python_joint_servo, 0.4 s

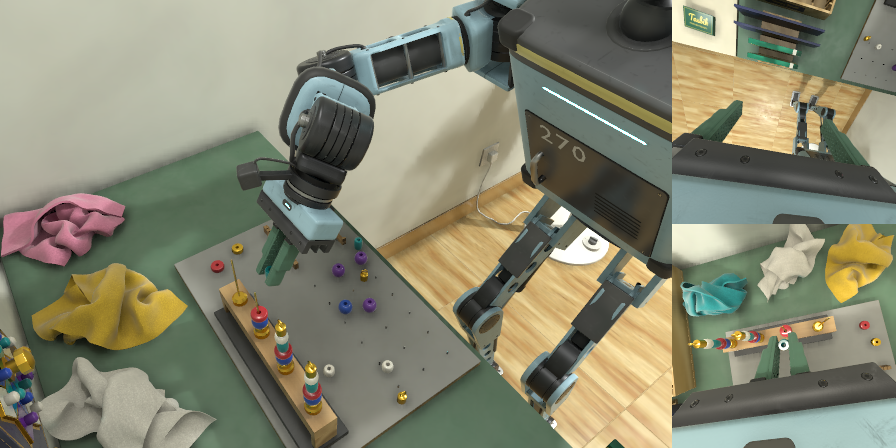R joints 105 21 -64 90 50 -95 -124, 643 -101 202, 51 1 -86, 1 -100 0, 14. L joints 23 128 29 119 134 -89 40, 356 326 352, 0 0 -100, 0 -100 0, 110. Torso joints 400. Base. Camera 821 311 743, -40 -57 -72, -82 57 0
right.servo_j([1.828, 0.370, -1.109, 1.564, 0.874, -1.661, -2.163])
right.gripper.move(0.014)
left.servo_j([0.408, 2.236, 0.500, 2.075, 2.336, -1.551, 0.692])
left.gripper.move(0.110)
torso.move(0.400)
base.move(0.000, 0.000, 0.000)

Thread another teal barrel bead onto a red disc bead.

right.servo_j([1.841, 0.350, -1.109, 1.517, 0.874, -1.653, -2.179])
right.gripper.move(0.008)
